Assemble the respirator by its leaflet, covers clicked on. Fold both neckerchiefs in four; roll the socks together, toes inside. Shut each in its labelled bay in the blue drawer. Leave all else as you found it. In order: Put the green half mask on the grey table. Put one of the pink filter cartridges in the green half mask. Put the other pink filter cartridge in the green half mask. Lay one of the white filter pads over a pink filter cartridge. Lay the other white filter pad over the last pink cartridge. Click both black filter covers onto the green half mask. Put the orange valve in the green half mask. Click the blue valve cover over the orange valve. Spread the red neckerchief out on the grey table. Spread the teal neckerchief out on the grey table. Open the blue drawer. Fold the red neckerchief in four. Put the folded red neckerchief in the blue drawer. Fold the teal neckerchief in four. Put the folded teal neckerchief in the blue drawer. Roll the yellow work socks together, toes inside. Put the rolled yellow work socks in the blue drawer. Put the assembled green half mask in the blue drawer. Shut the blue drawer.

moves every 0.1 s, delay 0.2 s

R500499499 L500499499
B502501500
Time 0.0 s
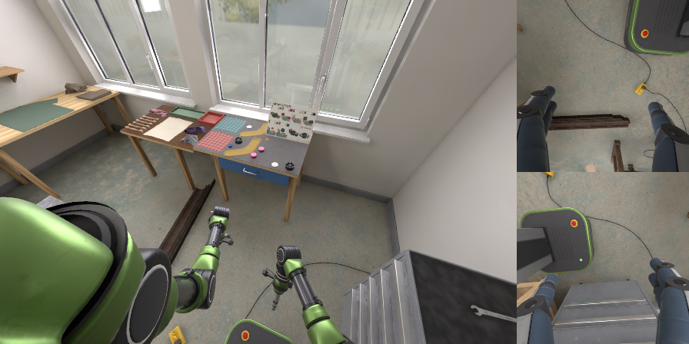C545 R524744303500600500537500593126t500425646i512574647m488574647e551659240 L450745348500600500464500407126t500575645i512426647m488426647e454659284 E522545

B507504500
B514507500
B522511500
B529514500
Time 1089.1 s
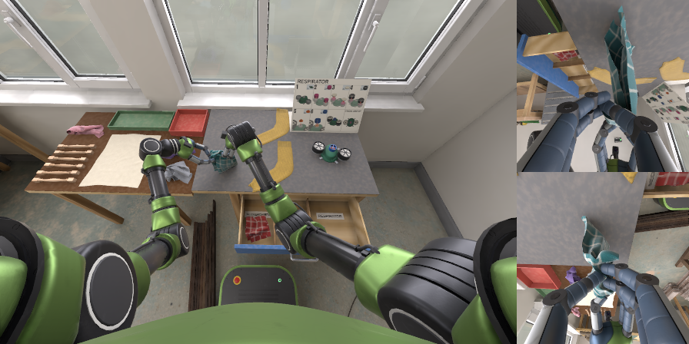C558 R465660375462592508505511401009t500486644i512512646m488513646e531643286 L447667370577564496516486598000t500504644i512502646m488497647e434650276 E500557

Rt500496500i500505500m500505500
hold
hold
hold
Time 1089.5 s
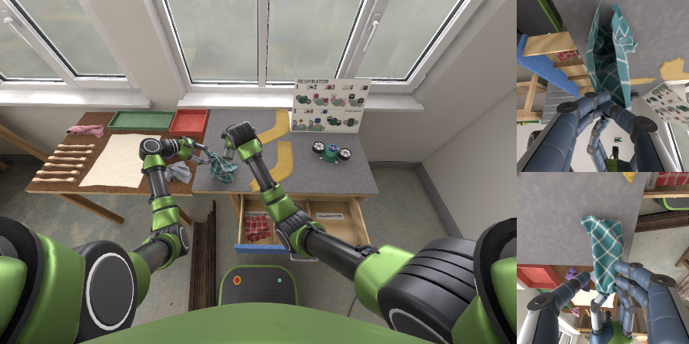C558 R465660375462592508505511401034t500474645i512525647m488525647e531643286 L447667370577564496516486598000t500504644i512502646m488497647e434650276 E500557

hold
hold
hold
hold
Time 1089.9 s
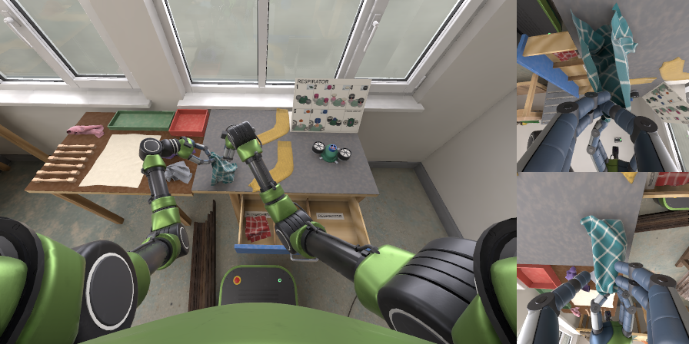C558 R465660375462592508505511401034t500474645i512525647m488525647e531643286 L447667370577564496516486598000t500504644i512502646m488497647e434650276 E500557

hold
hold
hold
hold
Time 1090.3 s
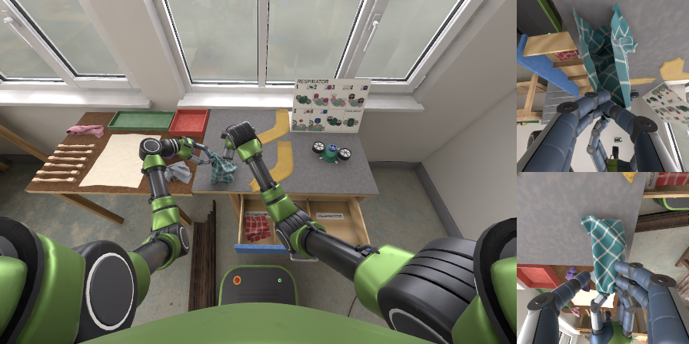C558 R465660375462592508505511401034t500474645i512525647m488525647e531643286 L447667370577564496516486598000t500504644i512502646m488497647e434650276 E500557

L501498499
R504496498500501500500 L500494500501501502500
R508493497 L500489501502501504500
R513491495500501500500 L500484502503501505500
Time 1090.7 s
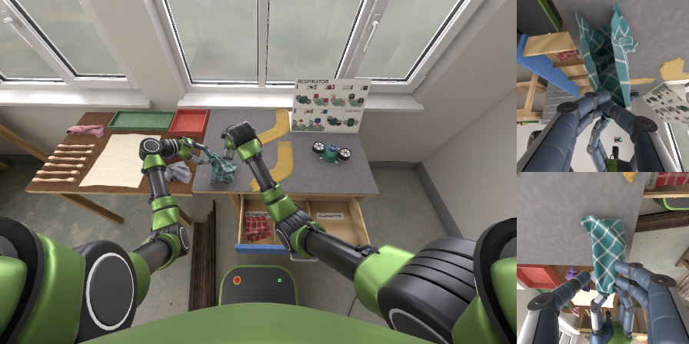C558 R465660375462592508504511401034t500474645i512525647m488525647e531643286 L447667371577564496517486598000t500504644i512502646m488497647e434650277 E500557

R517490494500501500500 L500480502503501507500
R520492493500502501500 L499477503504501508500
R523496493499502502500 L499475503504501509500
R524501492499502504500 L499474504505501508500
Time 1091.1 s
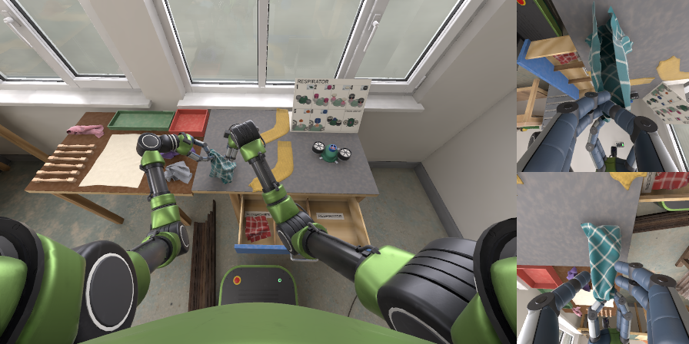C558 R470657374461592509503511401034t500474645i512525647m488525647e533644285 L447661372572570498519484597000t500503644i512502646m488497647e434649278 E500557

R524504492499502505500 L499473504505501508500
R524507492500502505500 L499473503505501508500
R523509492499502505500 L499473503506501508500
R523511492499502505500 L500472503506500508500
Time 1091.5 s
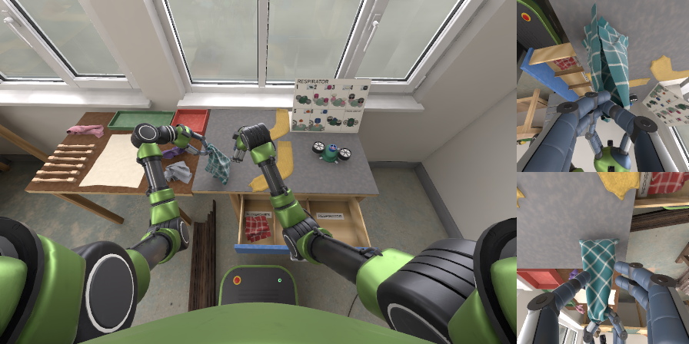C558 R478658372457590509500510400034t500474645i512525647m488525647e538648281 L446653373564576501522481596000t500503644i512502646m488497647e433648281 E500557

R522511492499501506500 L500472503507500507500
R522512493500501506500 L501472502508500506500
R522511493500501506500 L501472502508500505500
R522511493499502506500 L502472502509500505500
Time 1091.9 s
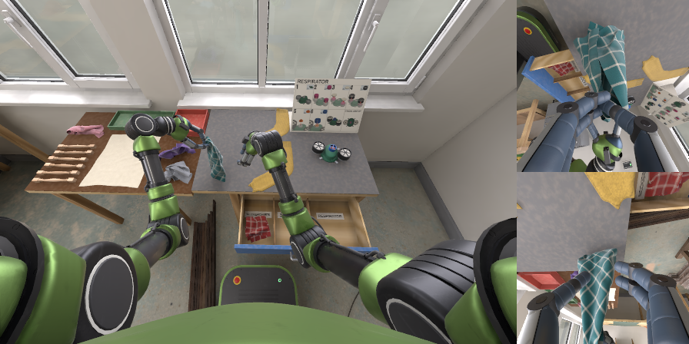C558 R485662370452587509498509400034t500474645i512525647m488525647e544651275 L445644375558581507524475594000t500503644i512502646m488497647e433647284 E500557

R522511493499502505500 L502473502509501505500
R521511493499502505500 L501475502508501504500
R518509494500501504500 L501477501507500504500
R515507495500501504500 L501482501506500503500
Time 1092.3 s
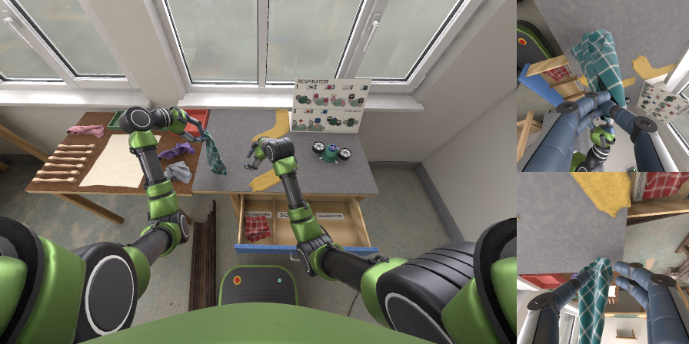C558 R492666368446584509495507400034t500474645i512525647m488525647e549653270 L445635376553584515526467591000t500503644i512502646m488497647e433646286 E500557

R511505496500501503500 L501485500
R507503497 L501491500503500501500
hold
hold
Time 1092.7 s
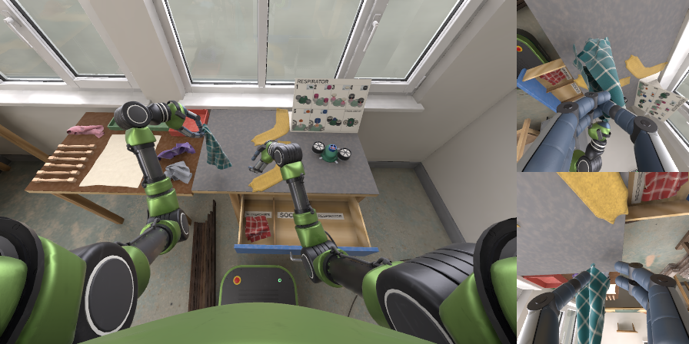C558 R496668367443582509494507400034t500474645i512525647m488525647e551655267 L445630377550584520527463589000t500503644i512502646m488497647e433645287 E500557

hold
hold
hold
hold
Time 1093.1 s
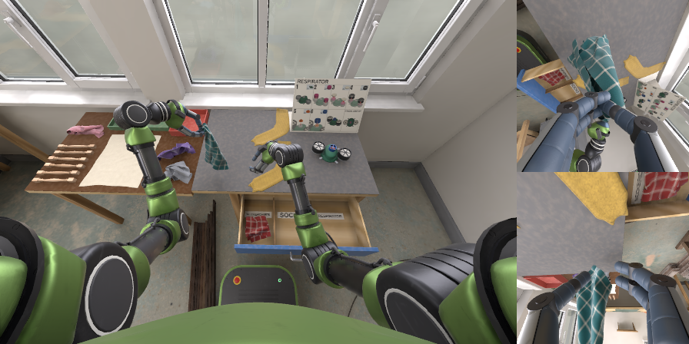C558 R497668367443582509493507400034t500474645i512525647m488525647e551655266 L445630377550584520527463589000t500503644i512502646m488497647e433645287 E500557

hold
hold
hold
hold
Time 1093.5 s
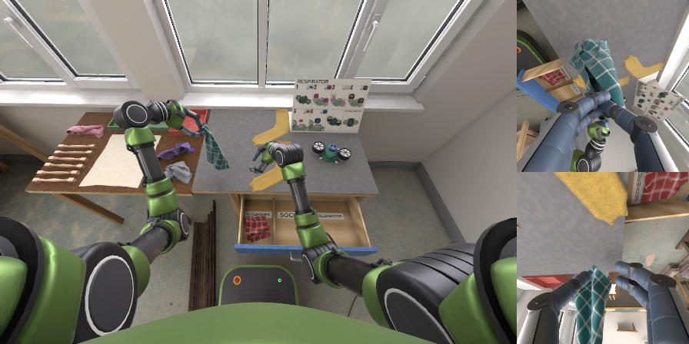C558 R497668367443582509493507400034t500474645i512525647m488525647e551655266 L445630377550584520527463589000t500503644i512502646m488497647e433645287 E500557

hold
hold
hold
hold
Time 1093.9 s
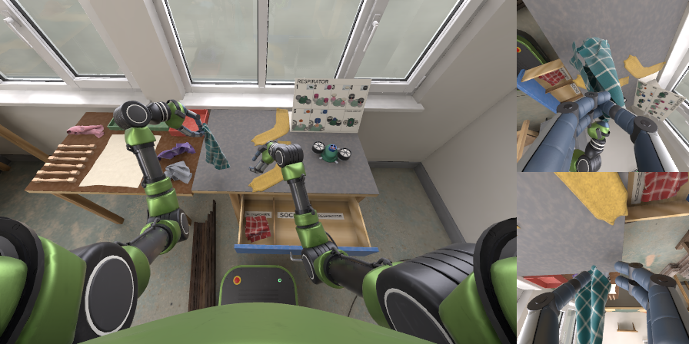C558 R497668367443582509493507400034t500474645i512525647m488525647e551655266 L445630377550584520527463589000t500503644i512502646m488497647e433645287 E500557

hold
hold
hold
hold
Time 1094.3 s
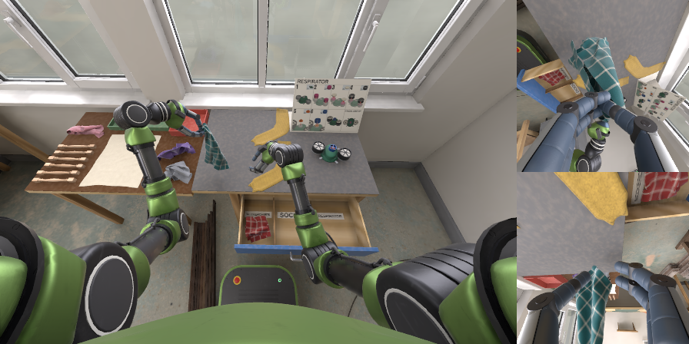C558 R497668367443582509493507400034t500474645i512525647m488525647e551655266 L445630377550584520527463589000t500503644i512502646m488497647e433645287 E500557

hold
hold
hold
hold
hold
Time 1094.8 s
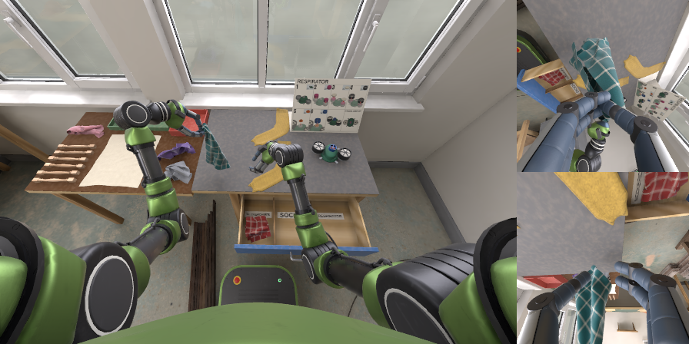C558 R497668367443582509493507400034t500474645i512525647m488525647e551655266 L445630377550584520527463589000t500503644i512502646m488497647e433645287 E500557

hold
hold
hold
hold
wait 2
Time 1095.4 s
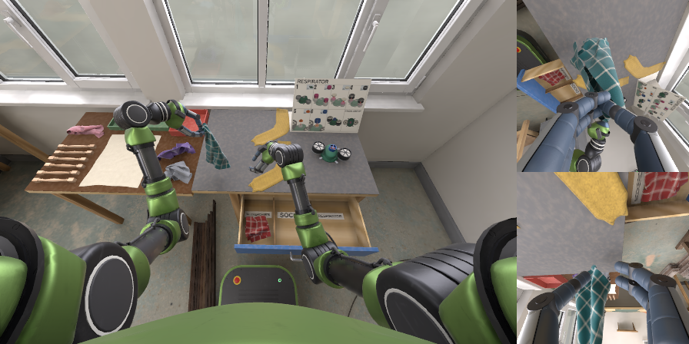C558 R497668367443582509493507400034t500474645i512525647m488525647e551655266 L445630377550584520527463589000t500503644i512502646m488497647e433645287 E500557

hold
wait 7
L501498501501501502500
L501497503502503503500
L501496506504504505500
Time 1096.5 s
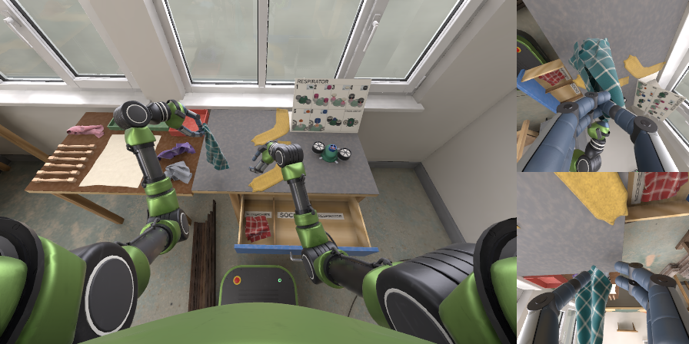C558 R497668367443582509493507400034t500474645i512525647m488525647e551655266 L445630377550584520527463589000t500503644i512502646m488497647e433645287 E500557

L501496508505505507500
L502495509506506508500
L502495510506506508500
L502495510507507508500
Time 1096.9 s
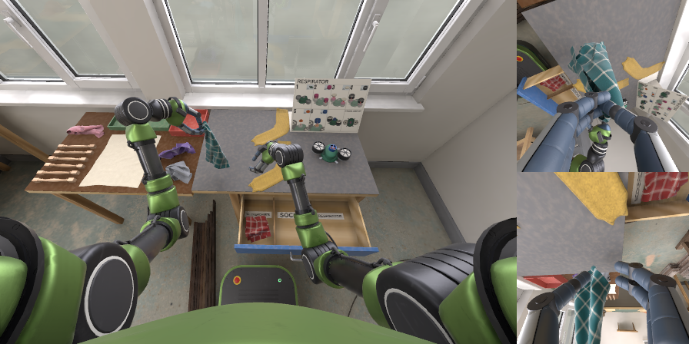C558 R497668367443582509493507400034t500474645i512525647m488525647e551655266 L445629380545587522535460585000t500503644i512502646m488497647e433643290 E500557

L502495510507507508500
L502494510507507508500
L502494511507506509500
L502495511507506509500
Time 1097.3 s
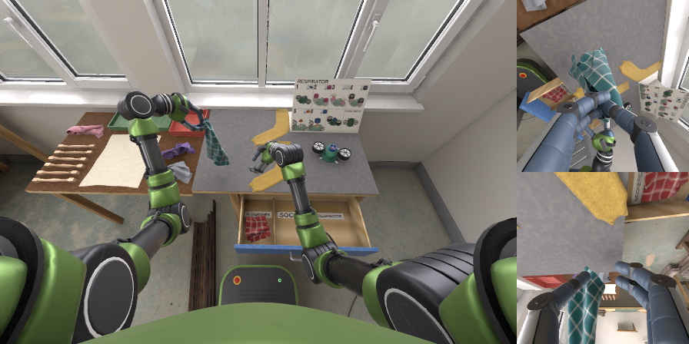C558 R496668367443582509493507400034t500474645i512525647m488525647e551655266 L445627384539589525545458579000t500503644i512502646m488497647e433641293 E500557

L502495510507507509500
L501495510507507508500
L501494510506507508500
L501495510506506508500
